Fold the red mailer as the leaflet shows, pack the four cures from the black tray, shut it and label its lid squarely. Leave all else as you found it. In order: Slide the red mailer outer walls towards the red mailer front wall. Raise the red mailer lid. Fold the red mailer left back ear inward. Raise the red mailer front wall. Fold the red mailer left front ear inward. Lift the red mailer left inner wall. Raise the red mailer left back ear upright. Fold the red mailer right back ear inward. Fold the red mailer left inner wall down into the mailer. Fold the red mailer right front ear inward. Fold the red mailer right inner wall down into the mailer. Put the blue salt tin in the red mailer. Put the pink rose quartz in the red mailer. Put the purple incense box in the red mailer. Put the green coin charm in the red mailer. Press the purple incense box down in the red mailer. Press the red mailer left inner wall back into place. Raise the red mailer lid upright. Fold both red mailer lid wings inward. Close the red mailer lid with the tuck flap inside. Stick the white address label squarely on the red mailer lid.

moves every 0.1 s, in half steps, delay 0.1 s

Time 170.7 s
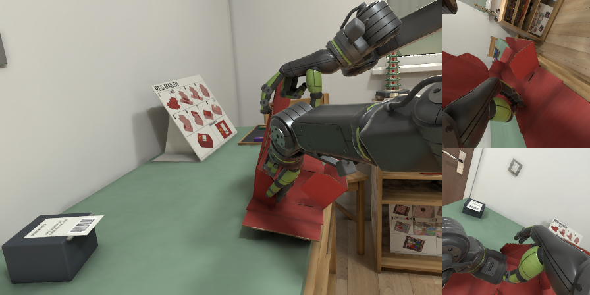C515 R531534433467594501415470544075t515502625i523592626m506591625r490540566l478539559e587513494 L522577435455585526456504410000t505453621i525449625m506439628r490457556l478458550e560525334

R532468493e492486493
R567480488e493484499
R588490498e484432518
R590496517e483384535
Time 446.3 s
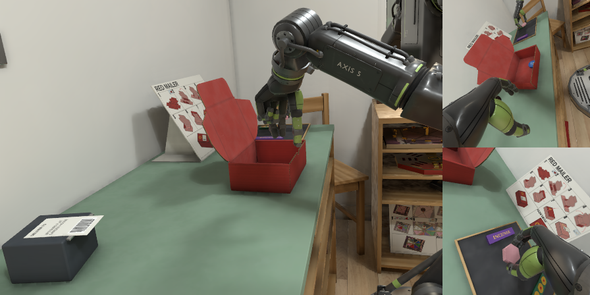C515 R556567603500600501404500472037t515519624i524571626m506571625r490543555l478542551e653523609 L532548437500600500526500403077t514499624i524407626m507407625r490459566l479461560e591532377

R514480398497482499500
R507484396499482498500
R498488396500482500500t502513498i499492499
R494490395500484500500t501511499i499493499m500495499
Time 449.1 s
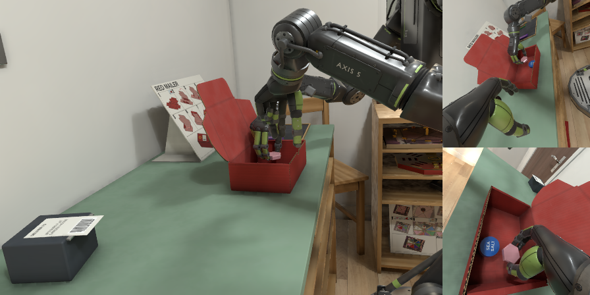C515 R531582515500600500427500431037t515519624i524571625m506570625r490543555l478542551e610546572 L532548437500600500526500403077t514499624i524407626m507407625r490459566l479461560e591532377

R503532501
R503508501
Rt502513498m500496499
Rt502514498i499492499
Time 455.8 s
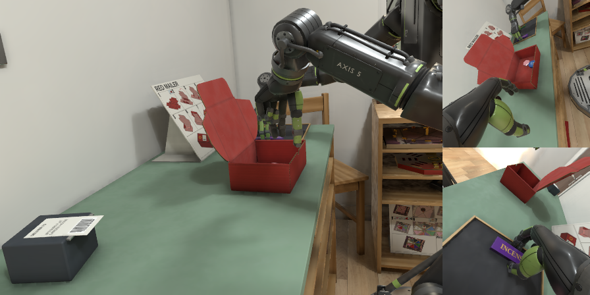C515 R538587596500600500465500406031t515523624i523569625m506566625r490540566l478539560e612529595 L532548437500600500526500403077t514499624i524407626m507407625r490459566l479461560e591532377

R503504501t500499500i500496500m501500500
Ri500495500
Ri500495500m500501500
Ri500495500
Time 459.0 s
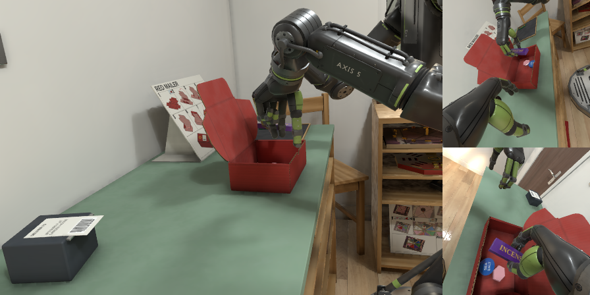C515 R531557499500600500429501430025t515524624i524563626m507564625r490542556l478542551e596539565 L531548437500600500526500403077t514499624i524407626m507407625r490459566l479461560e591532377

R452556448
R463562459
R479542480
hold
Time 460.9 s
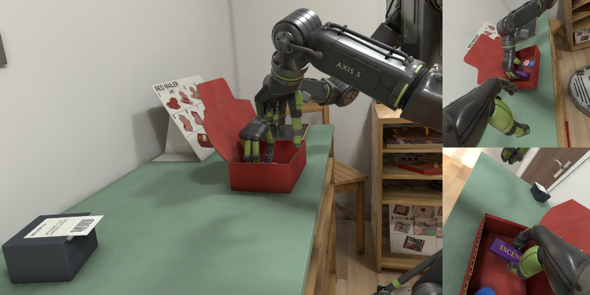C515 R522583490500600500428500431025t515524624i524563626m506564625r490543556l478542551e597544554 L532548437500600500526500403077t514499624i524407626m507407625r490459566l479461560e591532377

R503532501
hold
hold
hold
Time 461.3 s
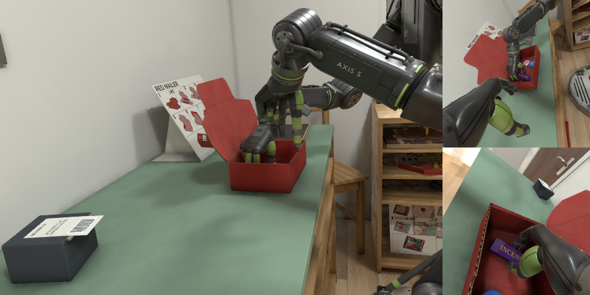C515 R522588490500600500428500431025t515523624i524563626m506564625r490543556l478542551e598545554 L532548437500600500526500403077t514499624i524407626m507407625r490459566l479461560e591532377

R503504503t501508498i500497499m500497499
Rt500501500i500500501m500499500
Rt500498500i500502500m500502500
Rt500496500i500505500m500505500
Rt500492500i501515500m500511500r500499502l500499501
Rt501492500i500516500r500498506l501498505
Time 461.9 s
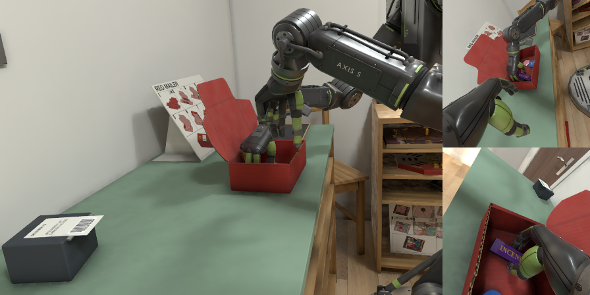C515 R522588490500600500428500431038t515518624i524570625m506572625r490542557l478541552e598545554 L532548437500600500526500403077t514499624i524407626m507407625r490459566l479461560e591532377

Rt501492500i499515499r500499504l500499503
Rt501494500i499510499r500497504l501499505
R503480503m500501500r500498504l501499504
R503438503t500500501i500497500r500500505l501499504
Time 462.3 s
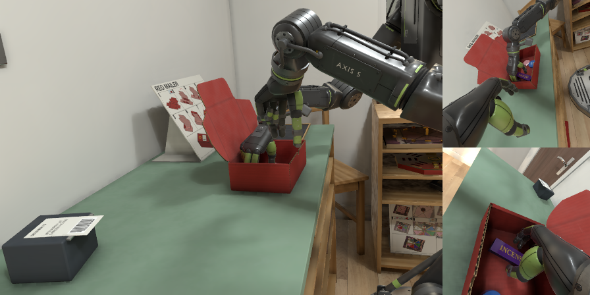C515 R522585490500600500428500431052t515512624i523582624m506575625r490539563l479539558e598545554 L531548437500600500526500403077t514499624i524407626m507407625r490459566l479461560e591532377

R512412519t500509500i500497501m500498500r500501503
R531422548t501519498i500493501m500494499r500501500l500500499
R546438570499506498500t500504500i500498501m500499500r500500501l500500501
R548446574499512498500t499496500i500498500m500503500
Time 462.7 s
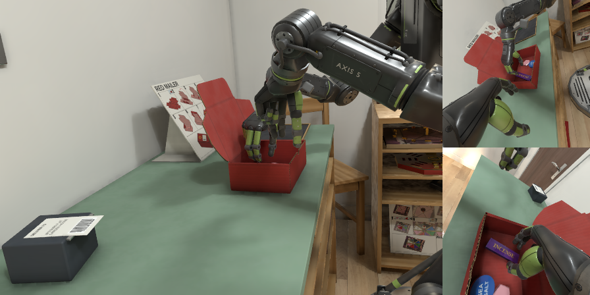C515 R527571499499600500426500432034t516525624i523576626m506572625r490540565l479539558e600543563 L531548437500600500526500403077t514499624i524407626m507407625r490459566l479461560e591532377

R544448569500522500500
R540452564500530500500
R539454562499536498500t500499500
R537456563501538497500
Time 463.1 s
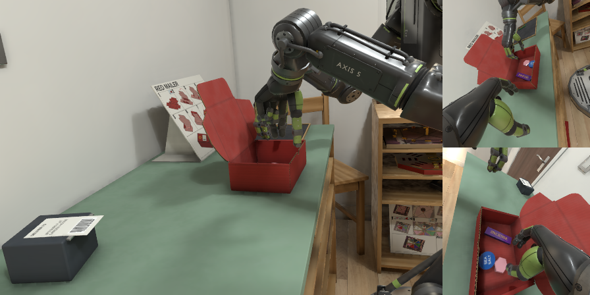C515 R537559514499600500413499452043t515518624i523576625m506576625r490540566l479539560e607544573 L532548437500600500526500403077t514499624i524407626m507407625r490459566l479461560e591532377

R536456565501538497500
R533456569499538498500
R531458569500538500500
R527458571502538499500
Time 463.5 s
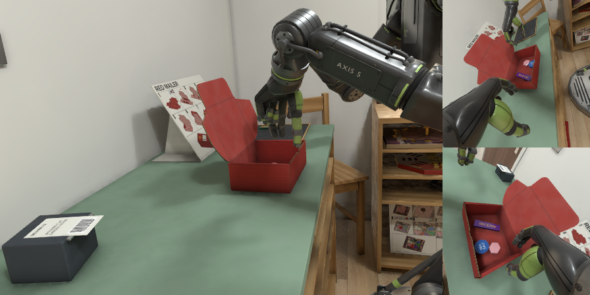C515 R543551527499600500403499474043t515518624i523576625m506576625r490540566l479539560e612543579 L532548437500600500526500403077t514499624i524407626m507407625r490459566l479461560e591532377

R526460572501538497500
R523462575499538498500
R519464576500538500500
R517466577502538499500
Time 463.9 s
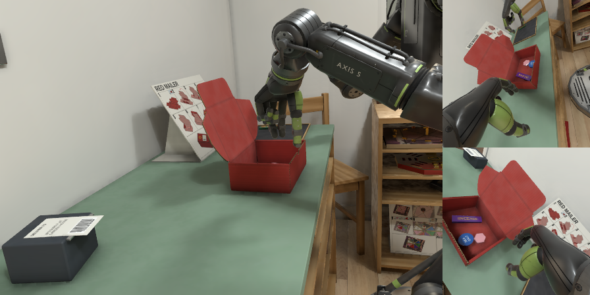C515 R547544542500600500400500502043t515518624i523576625m506576625r490540566l479539560e615541585 L531548437500600500526500403077t514499624i524407626m507407625r490459566l479461560e591532377

R515466578502538499500e507476534
R515468578500538500500e511460550
R513468579500538500500e514448559
R513468579500538500500e517442560
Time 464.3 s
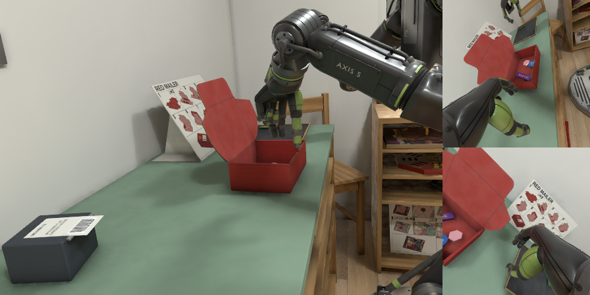C515 R550537559500600500405500530043t515518624i523576625m506576625r490540566l479539560e617534594 L532548437500600500526500403077t514499624i524407626m507407625r490459566l479461560e591532377

R513468579500538500500e518438557
R513468579500538500500e520438552
R513468579500536500500e522434545
R513468579502536499500e525436542
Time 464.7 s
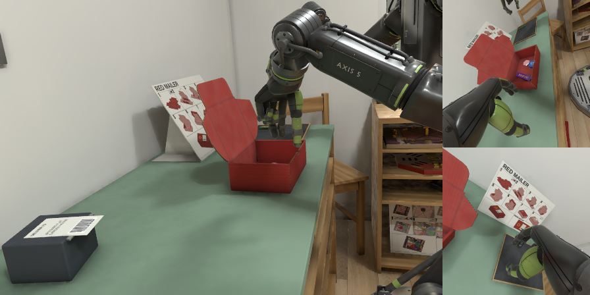C515 R552530575500600500417500555043t515518624i523576625m506576625r490540566l479539560e622520606 L532548437500600500526500403077t514499624i524407626m507407625r490459566l479461560e591532377

R513468579502538499500e526436539
R513468577500538500500e526440533
R513472579500538500500e525444527
R512476581500538500500e526446524
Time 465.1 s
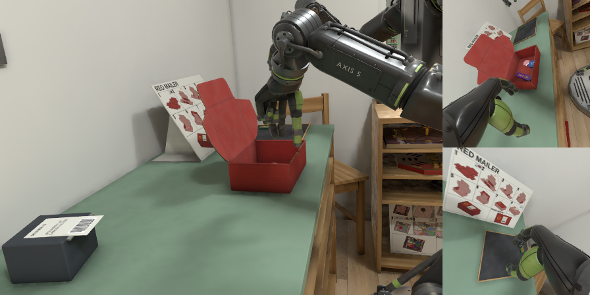C515 R554524592500600500435500576043t515518624i523576625m506576625r490540566l479539560e628507613 L532548437500600500526500403077t514499624i524407626m507407625r490459566l479461560e591532377

R508486583500536500500e524460517
R506498581500536500500e516480509
R501512579500538500500
R497526576502538499500
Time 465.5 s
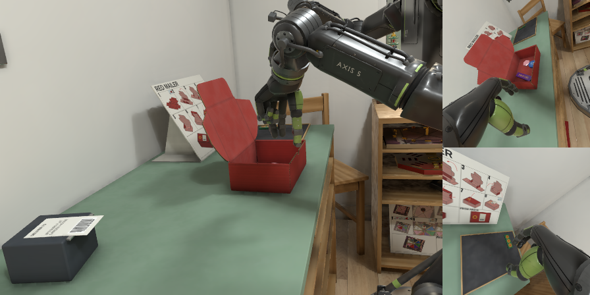C515 R555524610500600499459501591043t515518624i523576625m506576625r490540566l479539560e632502616 L532548437500600500526500403077t514499624i524407626m507407625r490459566l479461560e591533377

R494538569503536501500
R492546563503536501500
R491552559501536502500
R489558554500538500500
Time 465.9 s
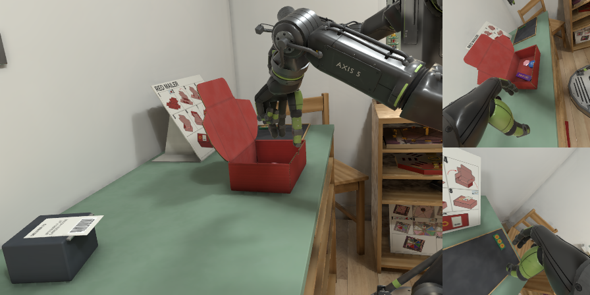C515 R553534624500600500485500599043t515518624i523576625m506576625r490540566l479539560e630505614 L532548437500600500526500403077t514499624i524407626m507407625r490459566l479461560e591533377

R486560553502538499500
R485560551503536501500
R486562553503536501500
R488564556501534502500
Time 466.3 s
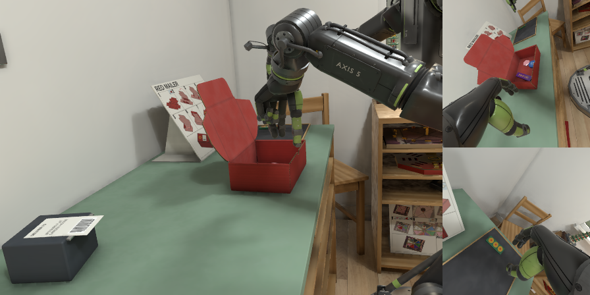C515 R550549638501600500516500599043t515518624i523576625m506576625r490540566l479539560e623510611 L532548437500600500526500403077t514499624i524407626m507407625r490459566l479461560e591533377

R486568559501524502500
R485572560503512501500e467512481
R485580555e468518478
R488584547
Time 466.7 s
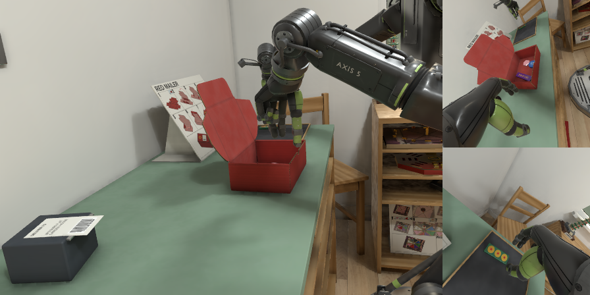C515 R547566650501600500525500597043t515518624i523576625m506576625r490540566l479539560e615514606 L532548438500600500526500403077t514499624i524407626m507407625r490459566l479461560e591532377

R493570531
R496532512
hold
hold
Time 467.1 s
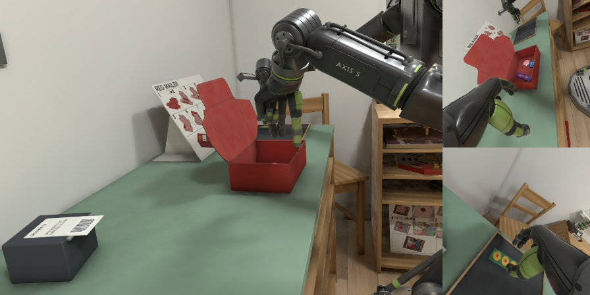C515 R546573653500600500525500597043t515518624i523576625m506576625r490540566l479539560e612517603 L532548438500600500526500403077t514499624i524407626m507407625r490459566l479461560e591533377

hold
R502498499
hold
R501498497
hold
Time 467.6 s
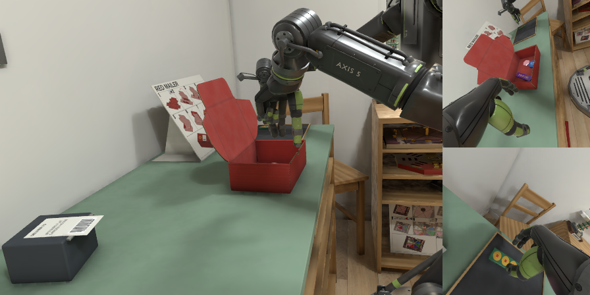C515 R546573653500600500524500597043t515518624i523576625m506576625r490540566l479539560e612517603 L532548438500600500526500403077t514499624i524407626m507407625r490459566l479461560e591533377

hold
hold
R506514493t500492500i500507500m500508500
R513532489500502500500
R513542489t500494500
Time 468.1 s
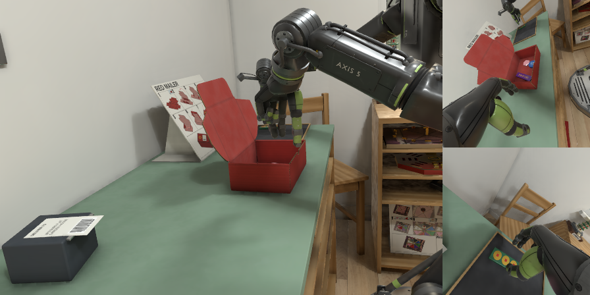C515 R547577652500600500525500597055t515512624i523581625m506582625r490540566l479539560e613518603 L532548437500600500526500403077t514499624i524407626m507407625r490459566l479461560e591533377

R508542493
R505544496500502500500
R502542499
R502526499
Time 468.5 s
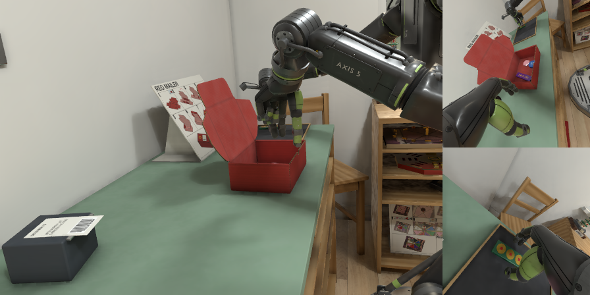C515 R548585651500600500526500597058t515510624i523583625m506584625r490540566l479539560e612522600 L532548437500600500526500403077t514499624i524407626m507407625r490459566l479461560e591533377

hold
hold
Rt501500500
Rt501507500i500495500m500495500
